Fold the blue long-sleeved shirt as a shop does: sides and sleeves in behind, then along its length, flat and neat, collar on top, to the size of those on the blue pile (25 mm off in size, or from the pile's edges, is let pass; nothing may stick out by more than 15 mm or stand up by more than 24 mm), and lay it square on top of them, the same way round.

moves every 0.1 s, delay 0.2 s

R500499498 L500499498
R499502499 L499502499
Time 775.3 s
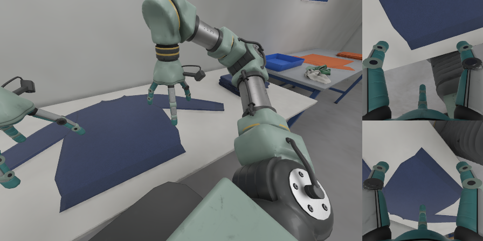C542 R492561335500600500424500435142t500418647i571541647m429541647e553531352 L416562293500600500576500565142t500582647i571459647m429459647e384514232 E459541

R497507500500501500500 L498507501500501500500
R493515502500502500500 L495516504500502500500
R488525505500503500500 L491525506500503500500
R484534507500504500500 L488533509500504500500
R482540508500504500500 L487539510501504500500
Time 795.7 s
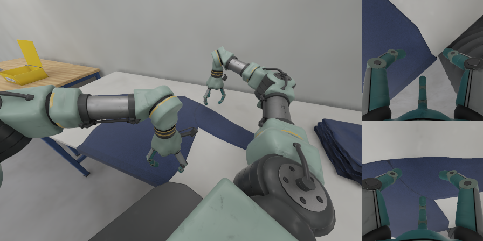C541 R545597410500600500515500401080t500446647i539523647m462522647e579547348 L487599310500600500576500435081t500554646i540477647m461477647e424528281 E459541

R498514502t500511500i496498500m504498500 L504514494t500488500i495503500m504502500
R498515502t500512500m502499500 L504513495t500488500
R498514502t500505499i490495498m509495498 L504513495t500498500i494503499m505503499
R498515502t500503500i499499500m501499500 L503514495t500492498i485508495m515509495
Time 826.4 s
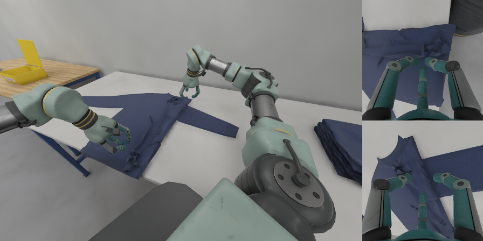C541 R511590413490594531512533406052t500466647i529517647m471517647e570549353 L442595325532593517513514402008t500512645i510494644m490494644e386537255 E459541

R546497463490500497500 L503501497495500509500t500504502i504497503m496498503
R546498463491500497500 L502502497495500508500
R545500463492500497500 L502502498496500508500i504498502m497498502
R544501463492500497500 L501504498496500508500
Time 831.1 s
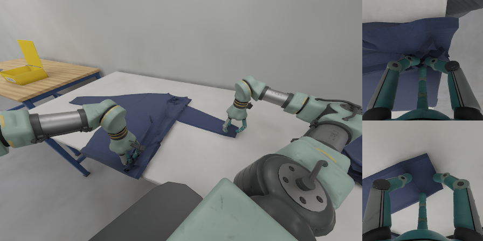C541 R567616368500600500498500400052t500466647i529517647m470517647e615558316 L444617323499600500510500401014t500515646i513493647m487492647e402536270 E459541

R500501499
R500501499 Lt500501500
R500501499 L500500499i500499500
R500501498
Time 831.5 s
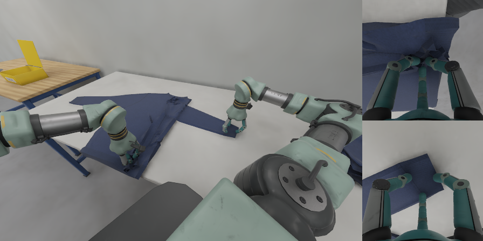C541 R567617368500600500499500400052t500466647i529517647m470517647e615558316 L444617323499600500511500401014t500515646i513493646m487492647e402537270 E459541

hold
R499501498
L499500498i501499501
R500500499
R500500499i501500500
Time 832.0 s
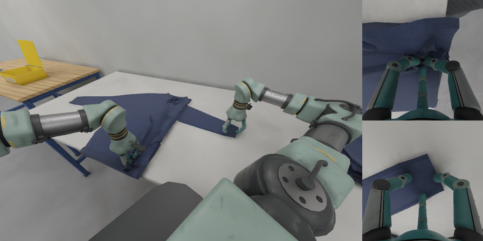C541 R567618368500600500498500400052t500466647i529517647m471517647e615558316 L444617323499600500510500401014t500515646i513493646m487492647e402537270 E459541

L500500499t500501501
hold
Ri501501500
Rt500505500i496498500m505498500 Lt500510501i509494501m492496500
R499500499 L499500498t500521500i519488500m485492500
Rt500505500m505497500 L498500498t500529499i526484499m481490500
R499500500t500505500i496498500m504497500 L498500498t500526498i526484499m486492500
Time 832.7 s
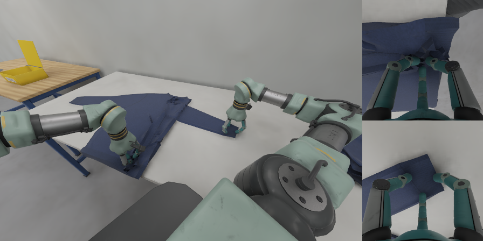C541 R567618368500600500498500400051t500467647i529517646m471517647e614558316 L444617323499600500510500401017t500517647i514492646m486491647e402537270 E459541

R499500500t500505500i496498500m504497500 L498500498t500519498i521487499
R499500500t500505500m504497500 L498500498i513492499
R498500500t500505500i496498500m504498500 L498500498t500494500i492504500m511506497
Rt500505500i497498500m504498500 L498500498t500478498i475515496m523513492
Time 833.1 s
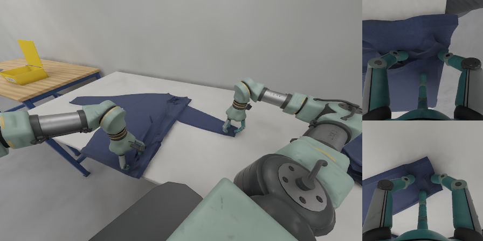C541 R567618368500600500498500400038t500473647i524514646m477513647e614558316 L443617323499600500511500401070t500547645i539477645m468482647e402537270 E459541

Rt500505500i497498500m504498500 L498500498t500469494i463521489m531518485
R499500499t500505500i497498500m504498500 L497500497t500475494i470518489
R498500500t500505500i497498500m504498500 L497500497t500487497i485509495m511506496
Rt500505500m504498500 L498500497t500498502i499501503m500499505
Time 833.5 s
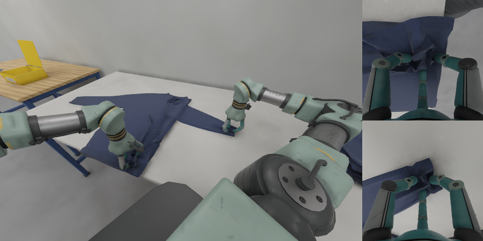C541 R566618369500600500498500400028t500480646i520512646m482511646e614558317 L443618322499600500510500401031t500530643i522487642m487493640e401537270 E459541

R498499500t500504500i497498500m503498500 L498501498t500503504i502498505m497497507
Rt500504500m503497500 L498502498t500503503i502498504m497497505
R498500499t500504500i497498500m503497500 L497502498t500500502i501500503m499499504
R498500499t500504500m503498500 L497501498t500494499i494504498m507503498
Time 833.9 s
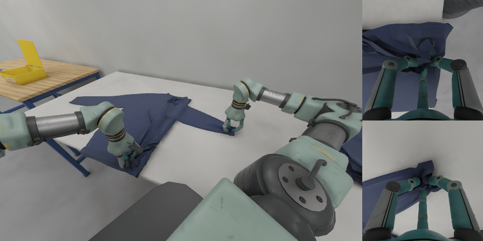C541 R566618369500600500498500400018t500486646i517510646m486509646e614558317 L442618322499600500510500401012t500520643i513492641m493497640e401537269 E459541

R498500500t500504500i497498501m504498500 L497500497t500485495i483510491m518510490
R498500500t500504500 Lt500488495i485509492m516508490
Rt500504500i497498500m504498500 L498501498t500495499i492504497m508504496
Rt500505500i496498500m504497500 Lt500499500i495502499m505502498
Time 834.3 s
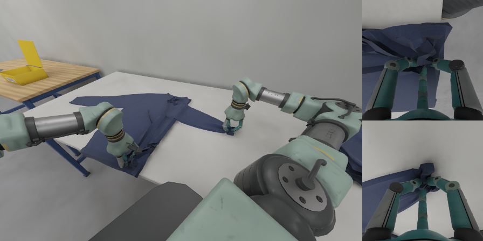C541 R565618369500600500499500400010t500490646i515508646m489507646e613558318 L441618322499600500510500401007t500516643i512494642m495498642e400537269 E459541

Rt500506500i496498500m504496500 Lt500501501i498500500m502500500
R500500499t500501499i495497500m500498499 Lt500502502i499499501m501499501
R500501499500500500500i495496500 Lt500503502i500499501m500499501
Ri494496499 Li501499502m499498502
